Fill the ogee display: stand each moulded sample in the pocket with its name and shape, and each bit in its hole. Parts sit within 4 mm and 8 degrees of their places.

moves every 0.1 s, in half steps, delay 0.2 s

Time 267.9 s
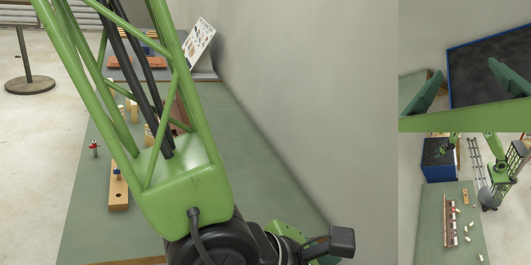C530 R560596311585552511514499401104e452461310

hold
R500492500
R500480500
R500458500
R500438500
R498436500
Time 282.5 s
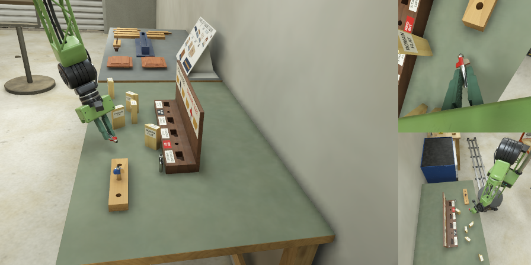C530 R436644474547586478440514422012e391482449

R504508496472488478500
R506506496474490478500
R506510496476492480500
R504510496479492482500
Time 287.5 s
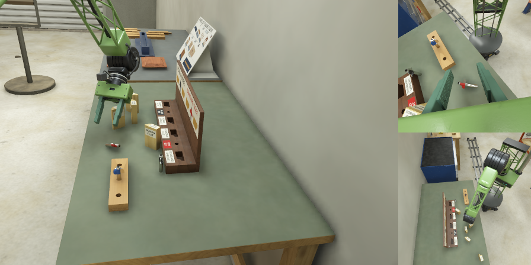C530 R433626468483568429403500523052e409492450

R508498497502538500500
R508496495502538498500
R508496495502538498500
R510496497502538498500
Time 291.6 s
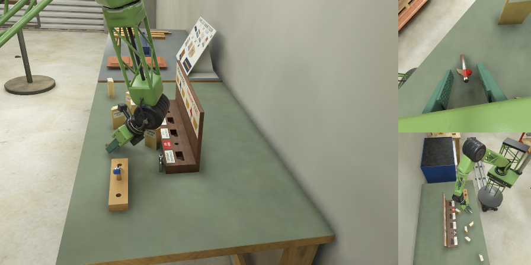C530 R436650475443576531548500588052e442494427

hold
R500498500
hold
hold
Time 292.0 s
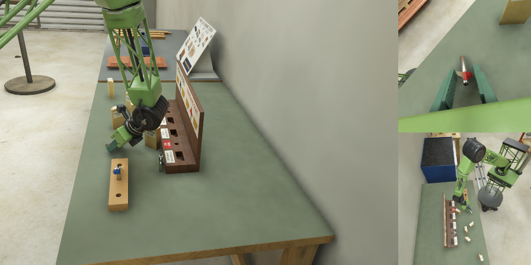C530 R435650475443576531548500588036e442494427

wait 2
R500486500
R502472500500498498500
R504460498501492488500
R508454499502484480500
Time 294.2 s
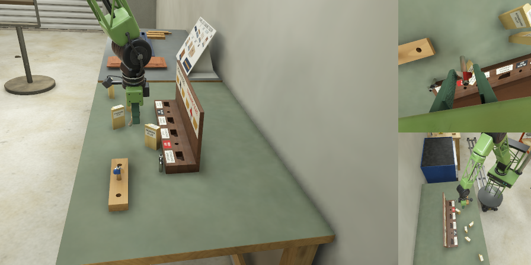C530 R460622475504599516474485595036e414464414

R558490507504474472500
R560494507506472472500
R564500507506472474500
R562504507506472476500
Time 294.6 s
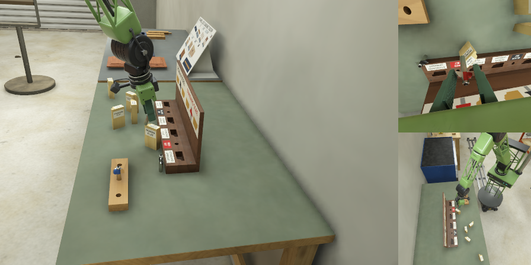C530 R472619476520595522454490588036e415464412

R558510507506474478500
R550514508506476480500
R544522507505474484500
R540536507505468486500
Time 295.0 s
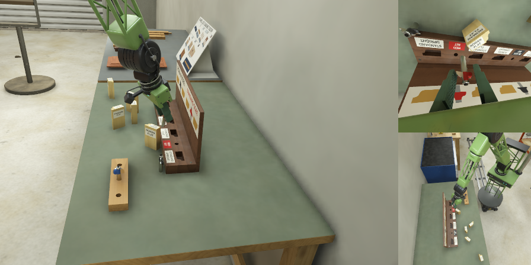C530 R485621478532589532434496575036e421468412

R532546507505468490500
R522554506502472494500
R512550503500482496500
R502532500
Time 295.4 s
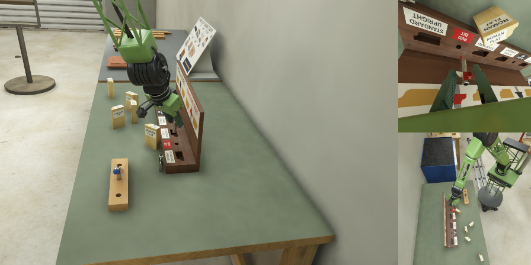C530 R492629479531586540421500561036e431475414

R500518498
hold
hold
hold
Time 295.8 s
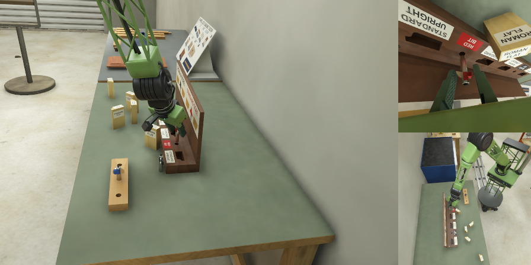C530 R493636479530586542418501557036e434479416

R500502500
hold
R500500500
hold
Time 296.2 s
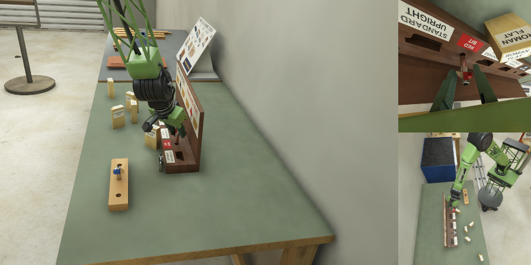C530 R493636479530586541418501557036e434479416

hold
R498500500502500500500
R496502500506500498500
R498504500
R500504500
R500504500
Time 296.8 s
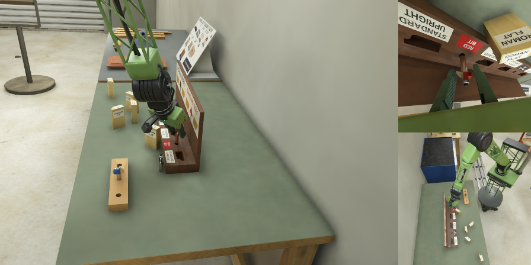C530 R492636479531585544418500557036e434479416

R500506498
R500508500
R500508500
R500504500
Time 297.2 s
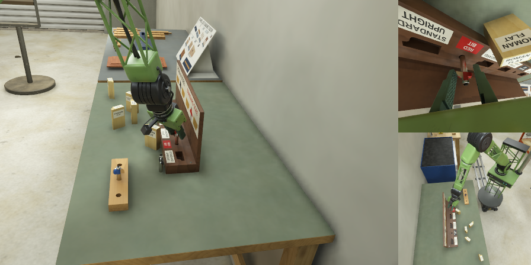C530 R492637479531584544418500557036e435480417

hold
hold
hold
R500506500
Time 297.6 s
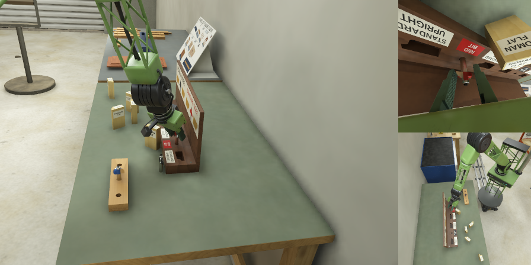C530 R492638479531585544418500557036e435481417

R500514500
R500518500
R500516500
R500512500
R500508500500500500514
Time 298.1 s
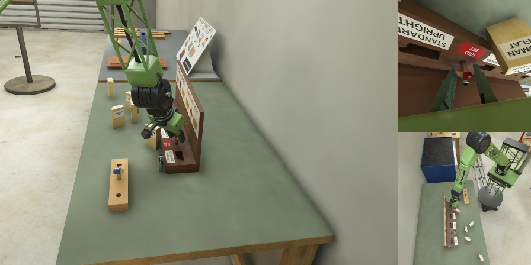C530 R492641479531585544418500557036e437483418

hold
hold
hold
R500502500
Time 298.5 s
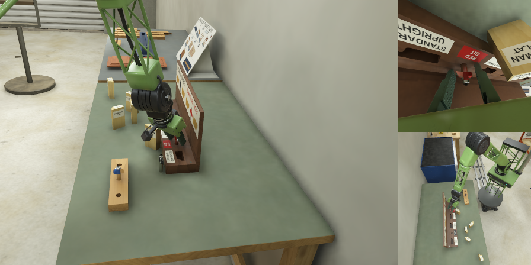C530 R492642479531584544418500557050e437484419

hold
hold
hold
hold
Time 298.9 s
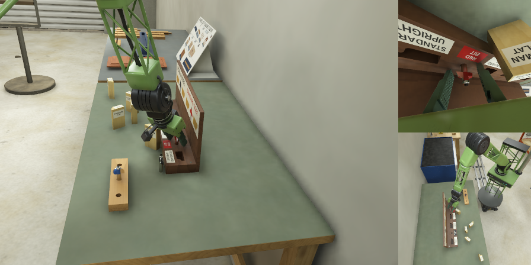C530 R492642479531584544418500557050e437484419

R496488494
R491476487
R484456475500502500500
R479446466500504500500
R477448460498514502500
R477462458496522504500
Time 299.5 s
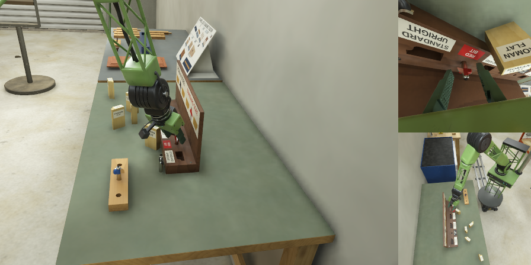C530 R490636475531584543419500558050e433476414

R477476460496524504500
R479480460496524504500
R479486462496524504500
R479490462496524504500
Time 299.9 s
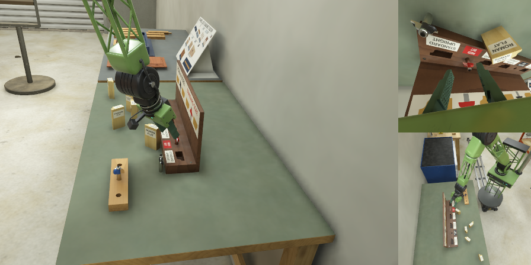C530 R484628466536586536430500571050e426469409

R479492460496524504500
R479496456496524506500
R478496452498526506500
R476498450498528506500
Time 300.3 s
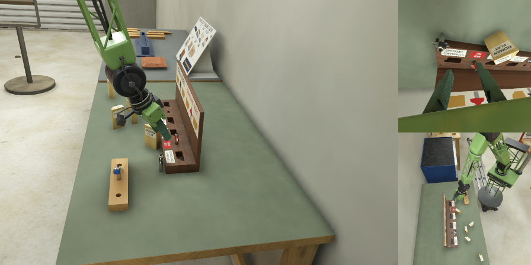C530 R480626458539588528441500581050e421465407

R478506450496528506500
R482516452496526506500
R490522469498520504500
R499522486500512502500
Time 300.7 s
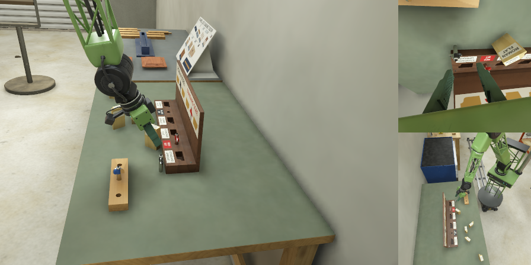C530 R475627448539590518458500591050e419463406

R502514496
R502506498
hold
hold
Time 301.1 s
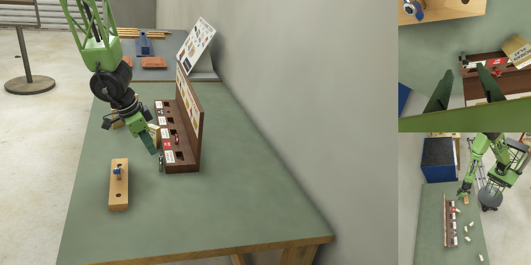C530 R475630445540591515465500594050e421464407

hold
hold
R504508502500504500500
R508518503500508500500
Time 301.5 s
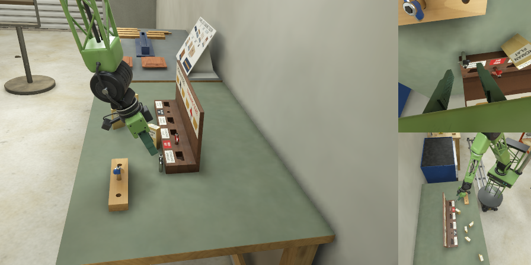C530 R475630445539591515465500594050e421464407

R516534505500512500500
R521546508500516500500
R523552508
R521550508
